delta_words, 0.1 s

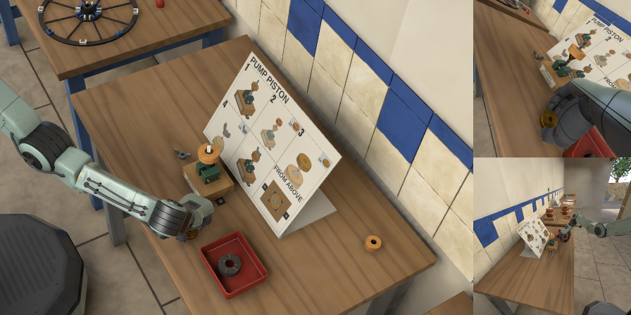R -50 1445 903, 0 100 0, 47 0 88, 39, tips 20 27 148, 30 85 150, 8 84 150, -13 49 73. Base. Camera 1469, 4 78 62, 100 -5 0

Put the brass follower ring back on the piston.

R right 1 up 29 away 5 close 15t501512498i499494499m500493498r500501497 B500500500
